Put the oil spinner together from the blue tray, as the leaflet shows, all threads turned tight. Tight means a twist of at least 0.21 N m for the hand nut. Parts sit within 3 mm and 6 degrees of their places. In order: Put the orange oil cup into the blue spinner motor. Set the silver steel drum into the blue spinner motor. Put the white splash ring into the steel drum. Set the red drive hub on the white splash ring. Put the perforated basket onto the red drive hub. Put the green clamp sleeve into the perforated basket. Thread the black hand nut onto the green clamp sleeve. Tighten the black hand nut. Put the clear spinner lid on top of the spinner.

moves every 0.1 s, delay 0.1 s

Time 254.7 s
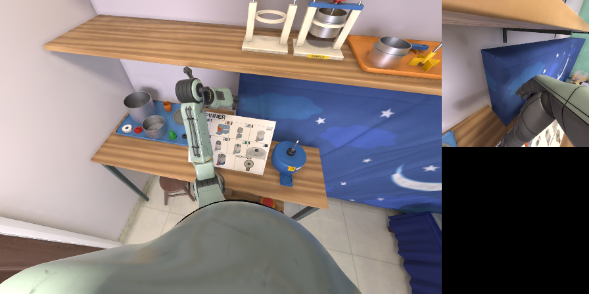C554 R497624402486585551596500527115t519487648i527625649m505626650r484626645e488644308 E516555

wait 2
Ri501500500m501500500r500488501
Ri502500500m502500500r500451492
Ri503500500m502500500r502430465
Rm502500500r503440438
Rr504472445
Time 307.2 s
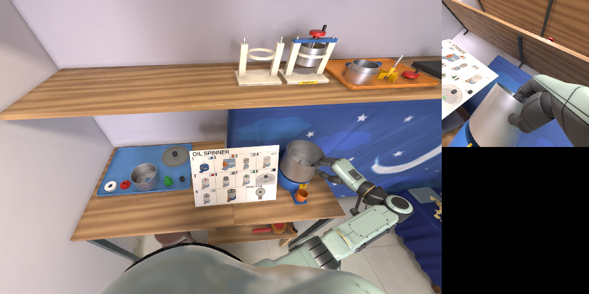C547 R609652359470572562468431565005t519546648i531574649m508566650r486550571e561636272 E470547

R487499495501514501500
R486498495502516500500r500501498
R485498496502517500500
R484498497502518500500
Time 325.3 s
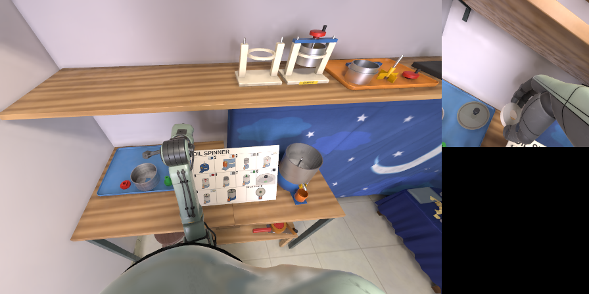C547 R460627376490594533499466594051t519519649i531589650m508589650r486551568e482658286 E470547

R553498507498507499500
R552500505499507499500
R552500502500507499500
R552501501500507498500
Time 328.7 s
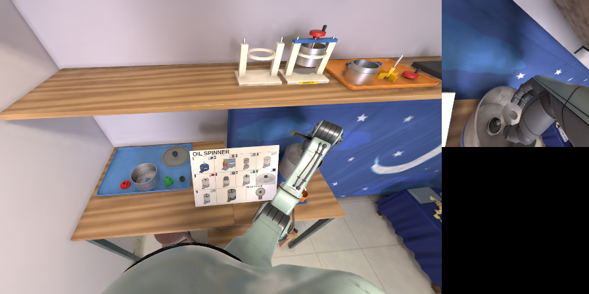C547 R600648380500600499557501582051t519519649i531589650m508589650r486551568e540638298 E470547

R500516501
R499524501
R500528500
R500530499
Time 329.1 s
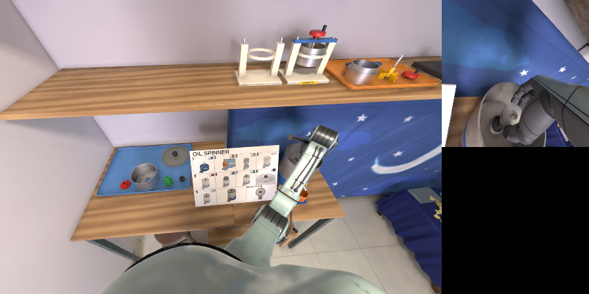C547 R600656380500600498557502582051t519519649i531589650m508589650r486551568e539640297 E470547

R500529499
R499522500
R499515500
R500511500
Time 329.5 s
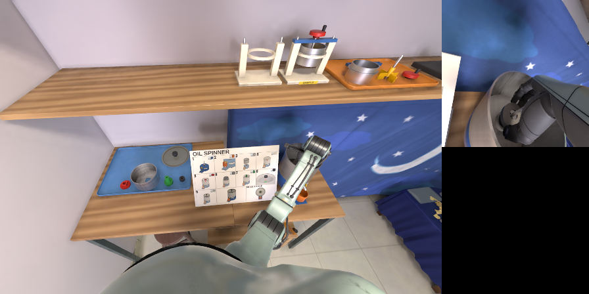C547 R600668380500600498557502582051t519519649i531589650m508589650r486551568e536644294 E470547

R500510500
R500510500
R500511500
R500510500
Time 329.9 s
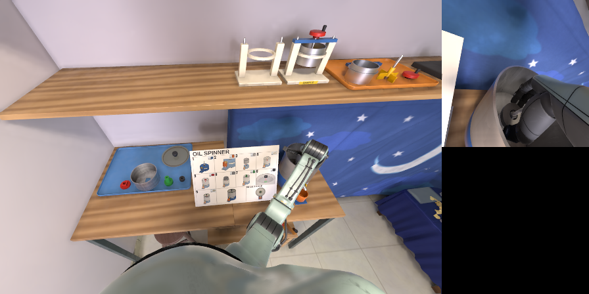C547 R600672380500600498557502582051t519519649i531589650m508589650r486551568e535645293 E470547

R500507500
hold
hold
hold
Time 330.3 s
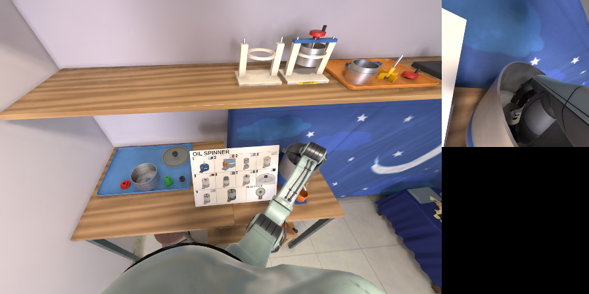C547 R600675380500600498557502582051t519519649i531589650m508589650r486551568e534646292 E470547

R500501500500501500500t500509499i500497500m500496499r500501500
Rt500503500i500499500m500499500r500501500
Rt500499500i500501500m500501500r500499500
Rr500499500
Rt500499500i500501500m500501500
Rt500499500i500501500m500501500
Rt500497500i500503500m500503500
Rt500494500i500507500m500508500r500499503
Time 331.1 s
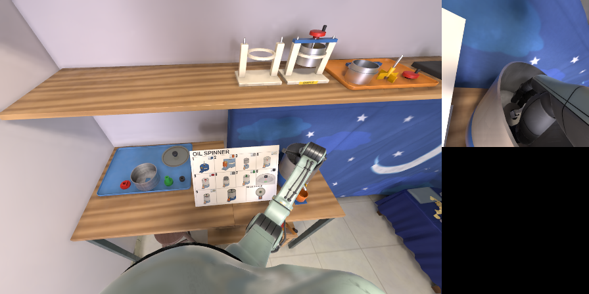C547 R600675380500600498558502582055t519517649i531591650m508591650r486551568e534646292 E470547

Rt500494500i500509500m500509500r500499506
Rt500497500r500499506
Rr500499507
R500494500t500502500i500499500m500499500r500499506
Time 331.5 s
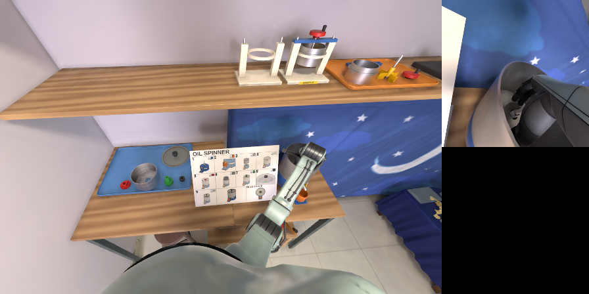C547 R600675380500600498558502582068t519511649i531598650m508599650r486550572e534646292 E470547

R500487500
R500475500
R500462500r500500501
R499454500
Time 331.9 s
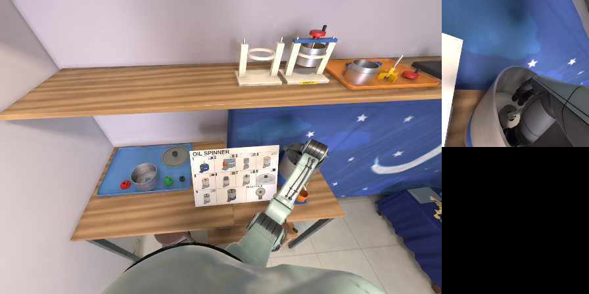C547 R600669380500600498558502582067t519513649i531599650m508599650r486549579e535644293 E470547

R499454500t500501500
R494458498501500499500
R486463494504500497500
R476470489507501495500
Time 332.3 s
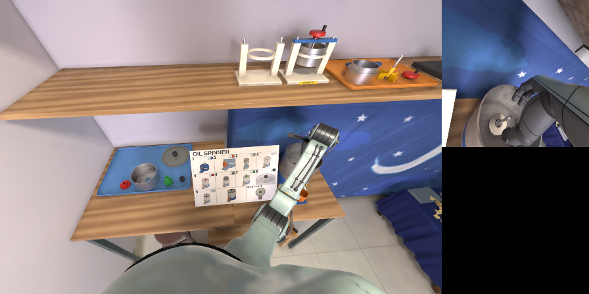C547 R599650380501600499558500582066t519513649i531598650m508598650r486548579e538639298 E470547

R468477485509502494500
R462482483509502493500
R457489483510503491500
R453495482511503491500
